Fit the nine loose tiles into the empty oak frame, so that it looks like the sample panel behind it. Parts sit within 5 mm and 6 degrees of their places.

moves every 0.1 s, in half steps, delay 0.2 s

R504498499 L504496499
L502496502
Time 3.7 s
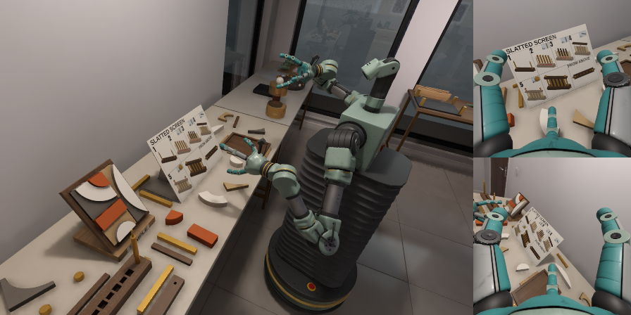C535 R568586542406507466466506594142t500418647i571541647m429541647e643612621 L516643460425508566561469573142t500582647i571459647m429459647e603689397

L503494506502502500500
L504492512506504501500
L503488520510508500500
L505484530516512500500e484506513
L506480540520516499500e478506516
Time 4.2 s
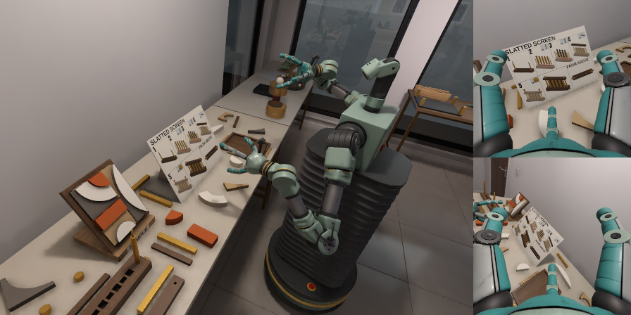C535 R568586542406507466466506594142t500418647i571541647m429541647e643612621 L516643461426507567562468572142t500582647i571459647m429459647e602689397

L507472547524520498500e473508520
L509466555530524497500e468510527
L510458563534526497500e461512532
L512452567540530496500e457512535
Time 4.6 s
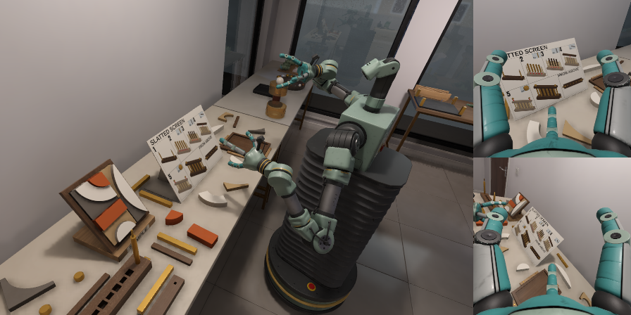C535 R568586542406507466466506594142t500418647i571541647m429541647e643612621 L517640467433500574568459561142t500582647i571459647m429459647e600690400

L515444571543532493500e452512540
L517436570547536493500e448510545
L517428570551540490500e443508549
L517422568555542487500e440506554
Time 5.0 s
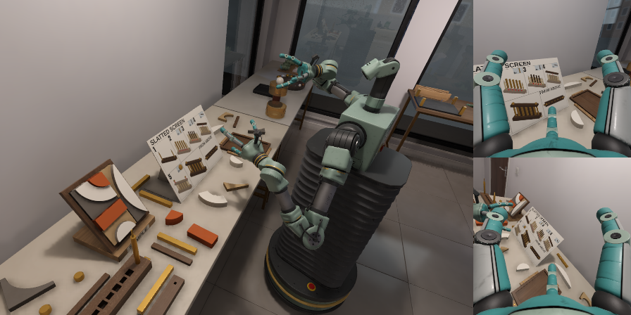C535 R568586542406507466466506594142t500418647i571541647m429541647e643612621 L519631479446483582575446538142t500582647i571459647m429459647e593692405

L516414566556544485500e434502557
L516408564558546483500e431498561
L514404561559550479500e429494564
L511402557559552475500e426488568
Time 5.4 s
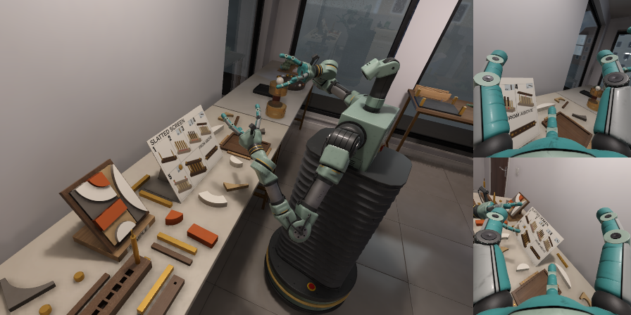C535 R568586542406507466466506594142t500418647i571541647m429541647e643612621 L522618491464460584575434500142t500582647i571459647m429459647e583693414

L504402554558554469500e424484571
L496402553555556465500e422476573
L491404556550556460500e422470573
L481408560546556456500e423462575
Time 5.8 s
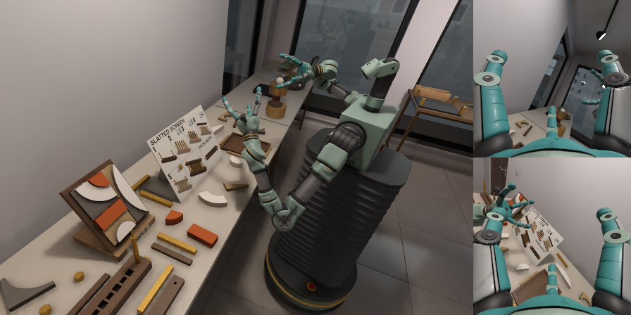C535 R568586542406507466466506594142t500418647i571541647m429541647e643612621 L523601500481437575557431456142t500582647i571459647m429459647e571692424

L476414568541558451500e423456575
L470420578534558448500e425448575
L467428590528558445500e426440572
L465434601519556442500e428432570
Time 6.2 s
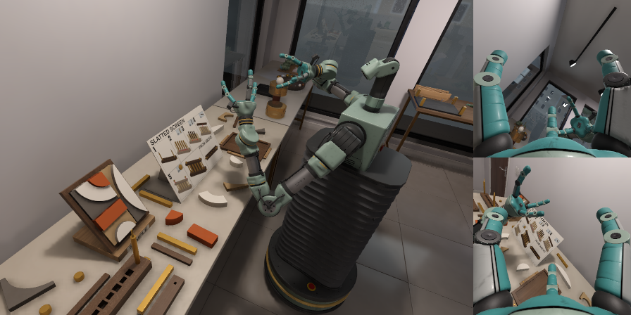C535 R568586542406507466466506594142t500418647i571541647m429541647e643612621 L519586510485422561520437425142t500582647i571459647m429459647e558686436

L465446615511554438500e432424567
L467456627502550437500e435416563
L471468636492546436500e438410558
L476480641484542438500
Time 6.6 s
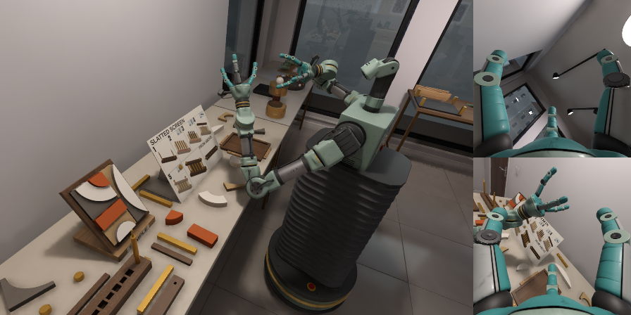C535 R568586542406507466466506594142t500418647i571541647m429541647e643612621 L513576527478422558474447419142t500582647i571459647m429459647e546675448

L482494643476536439500
L488508642470530440500
L491522635465524443500
L493534625459518446500
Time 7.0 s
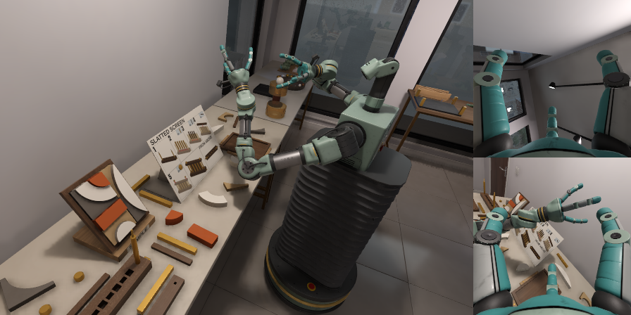C535 R568586542406507466466506594142t500418647i571541647m429541647e643612621 L508573551468437570439457434142t500582647i571459647m429459647e536660458

L495546610455512448500
L494554592452506451500
L493560574448500453500e481388521
L488562554449496455500e486386512
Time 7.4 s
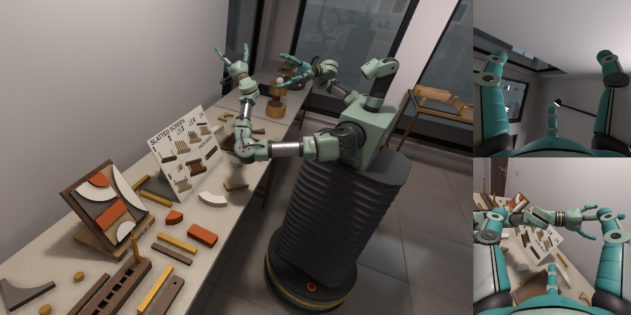C535 R568586542406507466466506594142t500418647i571541647m429541647e643612621 L506580573460466585421466449142t500582647i571459647m429459647e530643465

Re500506500 L485562533447490460500e491386507
Re500504500 L480560513450486463500e497392507
L479556495450482467500e501398506
L475550480453478469500e505404505
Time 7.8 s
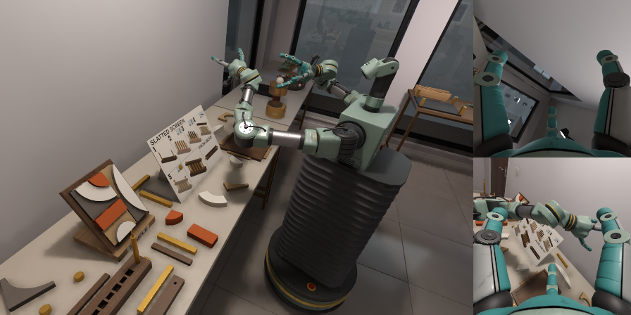C535 R569586542406507466466506594142t500418647i571541647m429541647e643612621 L503592582454502589414474456142t500582647i571459647m429459647e528625467

R502498500 L474544466455476473500e509410503
L473536454458474474500e512412498
L473528443460474478500e514420498
L474518437464474479500e516422496
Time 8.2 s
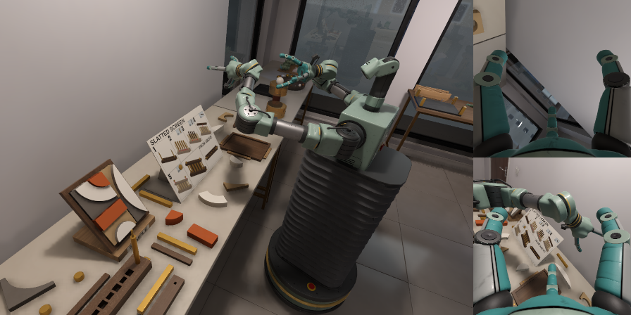C535 R568586542406507466466506594142t500418647i571541647m429541647e643612621 L498602579446533577416476452142t500582647i571459647m429459647e528609467

L477512433469474481500e517428491
L479506432471474482500e517436493
L481502432473474484500e517444495
L486498435477476485500e516452498
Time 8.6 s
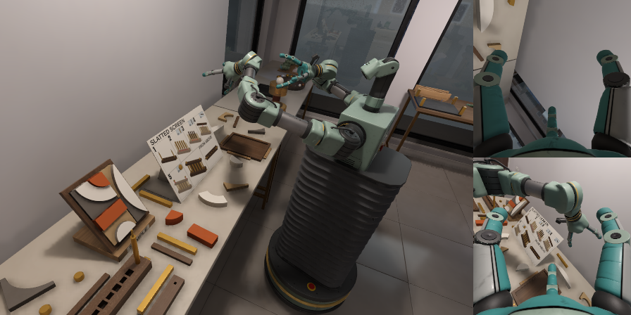C535 R568586542406507466466506594142t500418647i571541647m429541647e643612621 L493607568441554560421475444142t500582647i571459647m429459647e530595465

L488494439480478487500e516458496
L491492445482482489500e514464498
L492492451484484490500e514468498
L496490458489486492500e512474498
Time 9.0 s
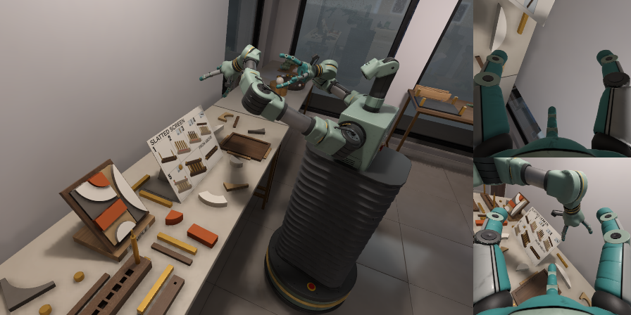C535 R568586542406507466466506594142t500418647i571541647m429541647e643612621 L490607557439566544427474437142t500582647i571459647m429459647e533586463

L499490466491488493500e510478498
L500492474e506486501
L501494482495494497500
L500496488
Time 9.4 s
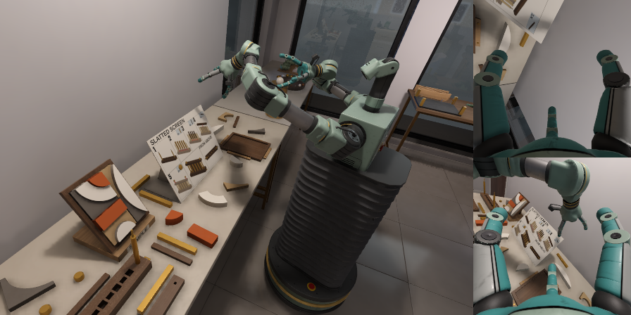C535 R568586542406507466466506594142t500418647i571541647m429541647e643612621 L489606550439572535430473433142t500582647i571459647m429459647e535581462

hold
hold
hold
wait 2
L506496499
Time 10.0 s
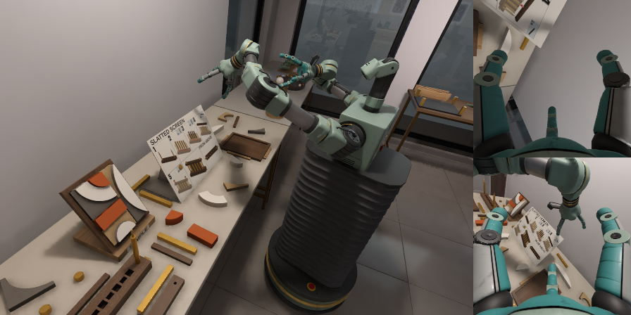C535 R568586542406507466466506594142t500418647i571541647m429541647e643612621 L489606548440573532431473432142t500582647i571459647m429459647e536580461

L506494499
hold
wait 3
B499503499
B498508498
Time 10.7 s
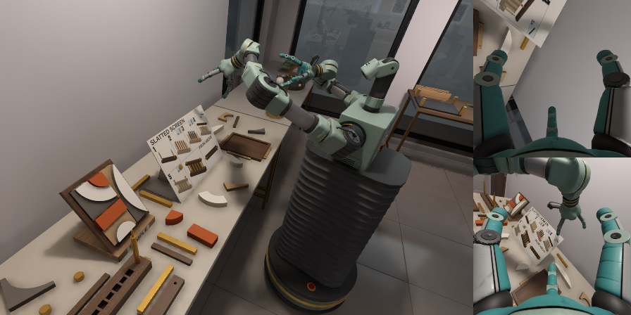C535 R568586542406507466466506594142t500418647i571541647m429541647e643612621 L489606548440573532431473432142t500582647i571459647m429459647e536579461

B497515497
B495521496
B494527494
B493532493
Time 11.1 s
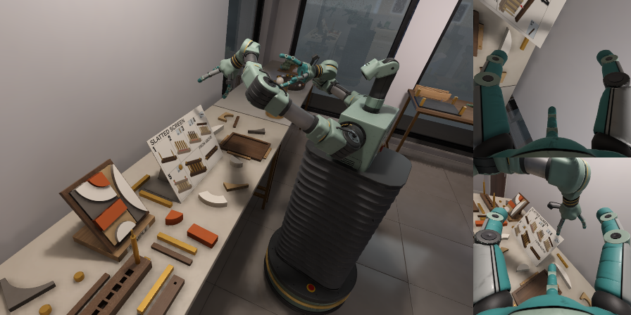C535 R568586541406507466466506594142t500418647i571541647m429541647e643612619 L489605547440573532431473433142t500582647i571459647m429459647e535579459

B491537492
B490542491
B489548489
B489552488
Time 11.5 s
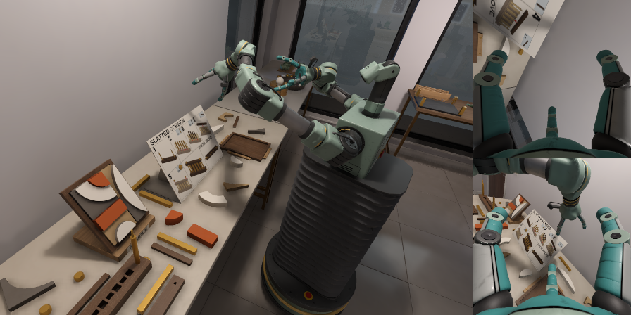C535 R563586529406507468468506595142t500418647i571541647m429541647e639612607 L483606537440573534430473434142t500582647i571459647m429459647e528579449

B488556488
B487559487
B486563486
B485566486
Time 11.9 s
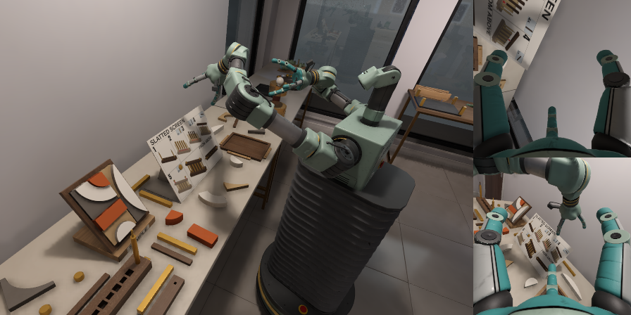C535 R555586513405507471471506596142t500418647i571541647m429541647e634612587 L476605523441573536428473437142t500582647i571459647m429459647e517579433

B485568486
B484569485
B484570484
B484571484
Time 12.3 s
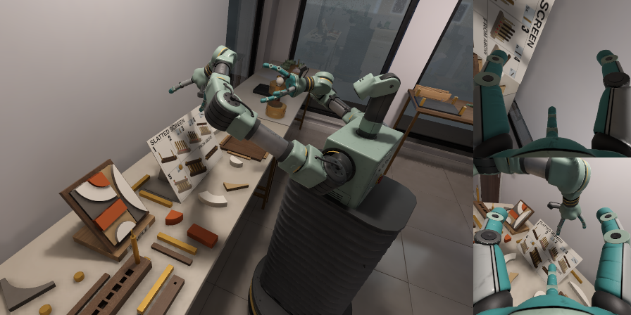C535 R543586491403507475475506597142t500418647i571541647m429541647e625612563 L465606505443573538425473440142t500582647i571459647m429459647e503579414

B485571484
B485571485
B484570485
B484568485
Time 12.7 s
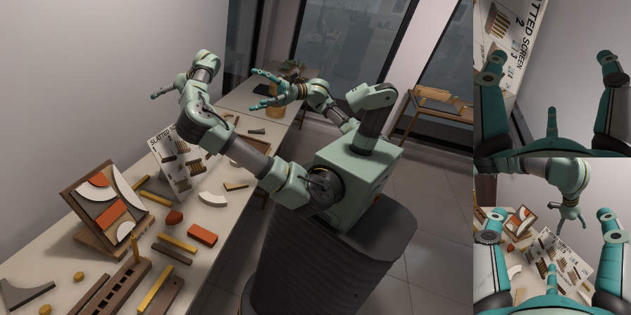C535 R530586469402507480480506598142t500418647i571541647m429541647e615612536 L452605486445573541422473443142t500582647i571459647m429459647e486579394

B485566485
B486564486
B487561487
B488557488
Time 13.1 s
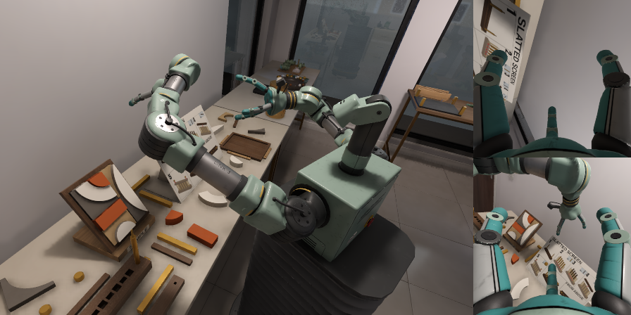C535 R515586447402507484484506599142t500418647i571541647m429541647e604612511 L439606468447573543420473447142t500582647i571459647m429459647e468579374

B488553488
B489549489
B490544490
B491539491
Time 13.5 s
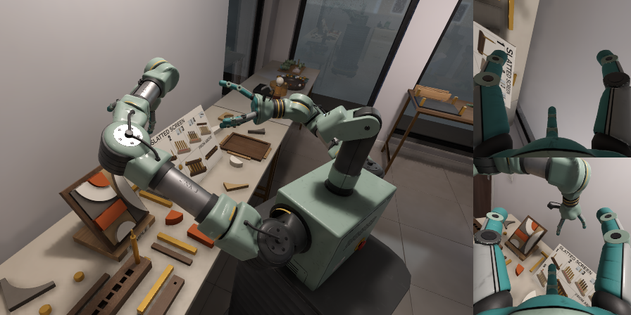C535 R502586430401507488488506599142t500418647i571541647m429541647e594612491 L426606454449573545418473450142t500582647i571459647m429459647e453579359

B492534492
B493528494
B495523496
B496517497
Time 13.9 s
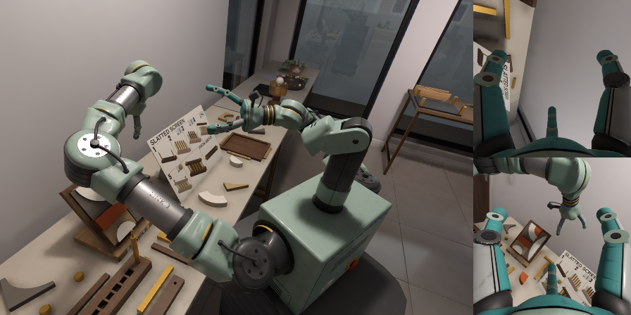C535 R494586418401507491491506599142t500418647i571541647m429541647e587612477 L418606444450573547416473452142t500582647i571459647m429459647e442579349

B498511497
hold
hold
hold
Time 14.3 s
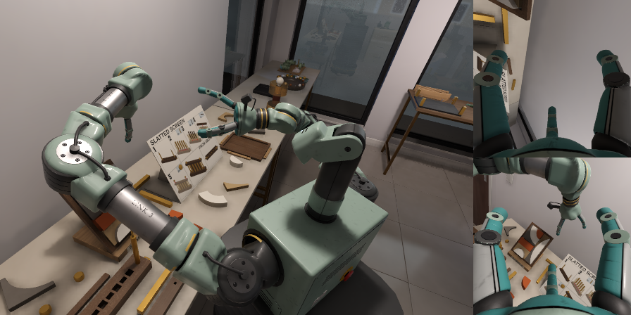C535 R489586413401507492492506600142t500418647i571541647m429541647e583612470 L414606440450573547416473453142t500582647i571459647m429459647e437579344

hold
hold
hold
hold
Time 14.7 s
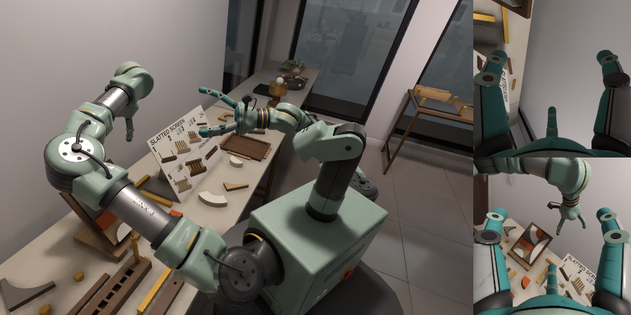C535 R490586414401507492492506600142t500418647i571541647m429541647e583612470 L415606441450573547416473453142t500582647i571459647m429459647e437579344

hold
hold
L509514472497500497500t500497500i497502500m503502500
L515532441494498492500t500488500i490506500m510506500
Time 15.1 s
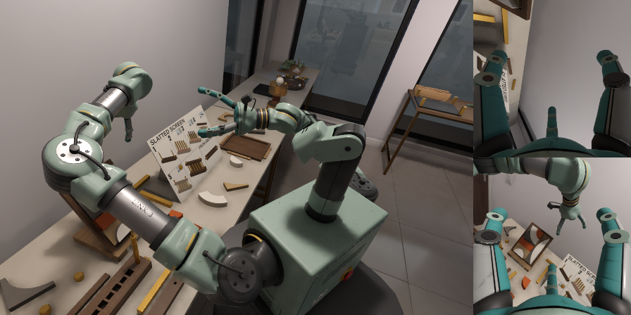C535 R489586413401507492492506600142t500418647i571541647m429541647e583612470 L414606440450573547416473453142t500582647i571459647m429459647e437579344

L520552408491498489500t500488500i490506500m510506500
L525562390489498485500t500490500i491505500m509505500
L526566383489498485500t500494500i491505500m509505500
L527568380488498483500t500495500i490505500m510505500
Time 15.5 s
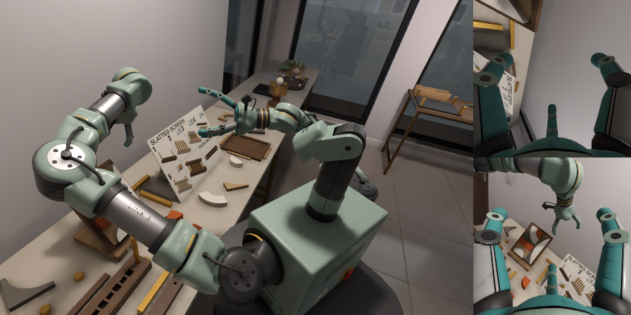C535 R490586414401507492492506600142t500418647i571541647m429541647e583612470 L416610433452576545415475453127t500572647i562464647m438464647e434580338

L527570380486498484500t500495500i491505500m510505500
L528570382486498484500t500494500i491506500m509506500
L528570382486498484500t500493500i490506500m510506500
L528570382486498484500t500492500i490506500m510506500
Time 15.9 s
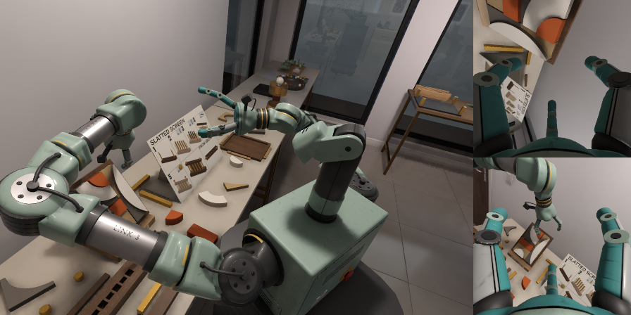C535 R489586413401507492492506600142t500418647i571541647m429541647e583612470 L420622413459582540414479454105t500564647i551470647m449470647e430585322

L521572381486498484500t500492500i490506500m510506500
L510574381486498484500t500491500i490506500m510506500
L494576384486496484500t500492500i495503500m505503500
L476576388486496484500t500490500i495502500m504502500
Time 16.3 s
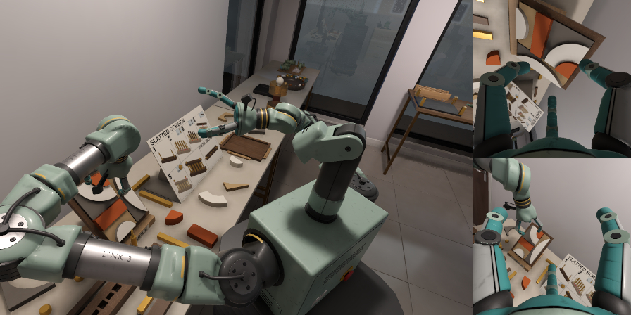C535 R489586413401507492492506600142t500418647i571541647m429541647e583612470 L425635393466588533413483454081t500554647i540477647m461477647e428592306

L456574397486496484500t500488500
L438572405486498484500t500495499i491505498m509505498
L420568415484498485500t500497500i499501500m501501500
L406564424485498487500t500498500
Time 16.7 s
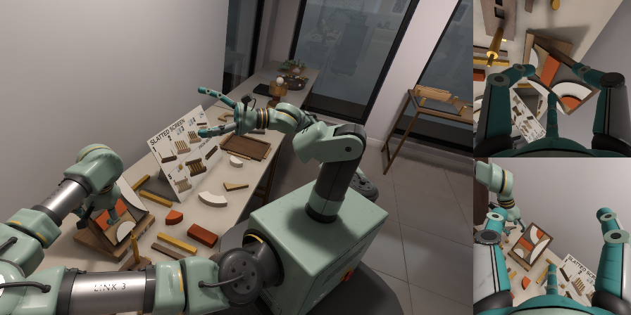C535 R489586413401507492492506600142t500418647i571541647m429541647e583612470 L421648374473593526412488454063t500542647i533481647m467481647e428603290

L395560433485498487500
L391558437487496486500i502499500e500516496
L388558441487496486500e496504511
L388558441487496486500e489506525
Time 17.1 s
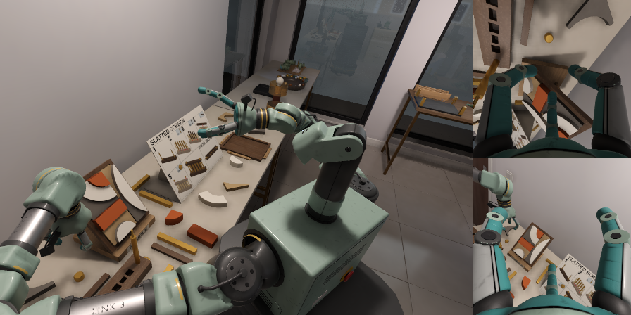C535 R489586413401507492492506600142t500418647i571541647m429541647e583612470 L407660361482597518412492454057t500538647i531482647m468482647e430611281

L389558443486498489500e486504537
L390562442486498489500
L397570446486498489500
L405576451488498488500
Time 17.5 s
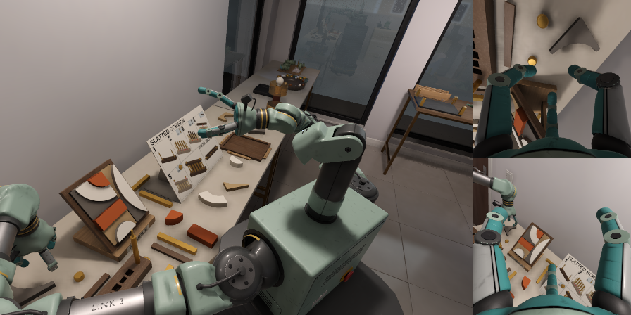C535 R489586413401507492492506600142t500418647i571541647m429541647e583612470 L388670351491599510412496452058t500537647i532481647m468482647e429612284

L428578462489498490500
L452570476490498493500
L476548487
hold
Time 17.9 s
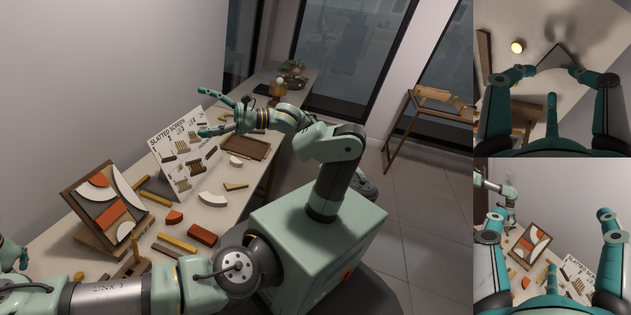C535 R489586413401507492492506600142t500418647i571541647m429541647e583612470 L371683342498600503412500452058t500537647i532481647m468482647e425614295

hold
hold
hold
L503496501
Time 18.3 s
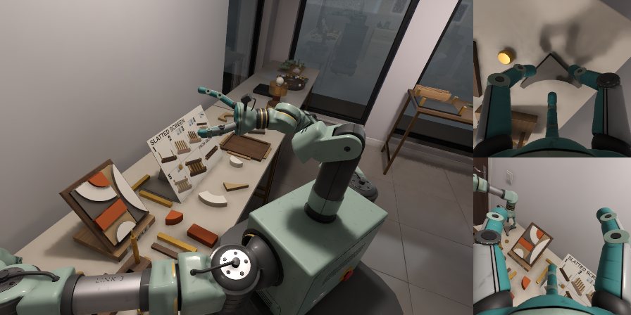C535 R489586413401507492492506600142t500418647i571541647m429541647e583612470 L368690341500600500413500451058t500537647i532481647m468482647e424617299

L503510503
L508536507
L510554507
L509554505
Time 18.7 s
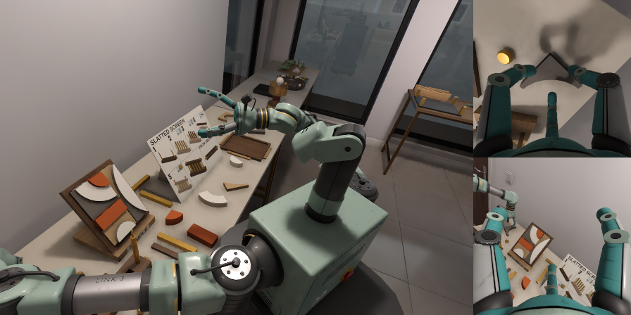C535 R489586413401507492492506600142t500418647i571541647m429541647e583612470 L368691341500600500413500451058t500537647i532481647m468482647e424617299

L505542502500500500500t500495500i495503500m505503500
L503528501
L504516500t500494500m505503500
L504506500t500494500i495503500m505503500
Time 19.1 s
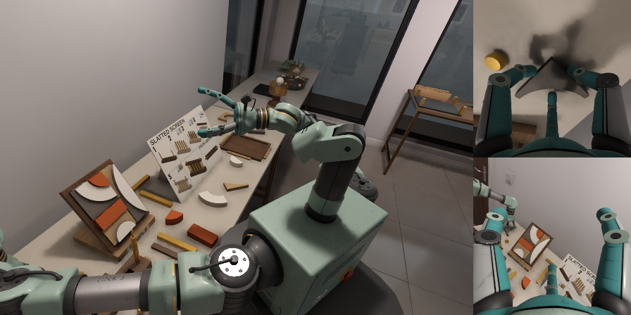C535 R489586413401507492492506600142t500418647i571541647m429541647e583612470 L369700342500600500413500451053t500535647i530483647m470483647e424621301

Lt500499499i499501499m502501499
Lt500496499i494503498m506503498
Lt500495498i492504497m509505497
L502498499
hold
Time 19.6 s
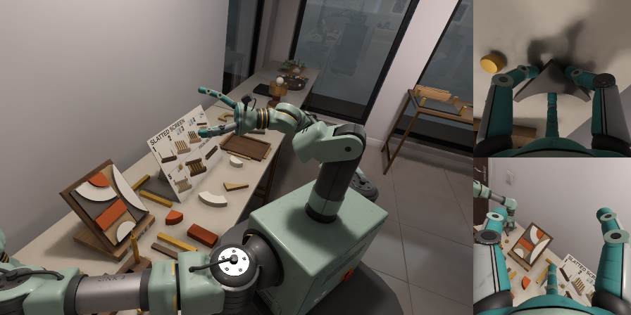C535 R489586413401507492492506600142t500418647i571541647m429541647e583612470 L369701342500600500413500451047t500531647i528484646m473485647e424622302

Lm508504497
hold
L504496498
L504490498
L504478498
Re500502500 L502448499e500476500
L503406501e500462496
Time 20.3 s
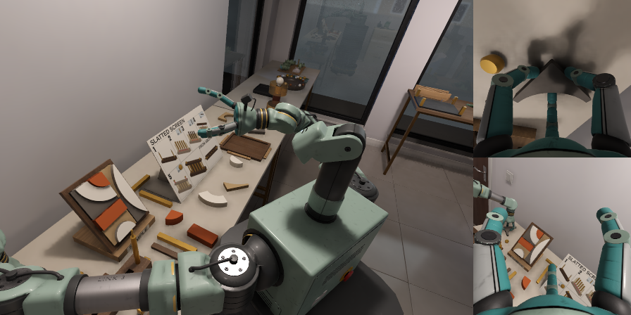C535 R489586413401507492492506600142t500418647i571541647m429541647e583612470 L369701342500600500413500451046t500531646i527484646m473485646e424622302

L504398500e500458496
L504426498
hold
hold
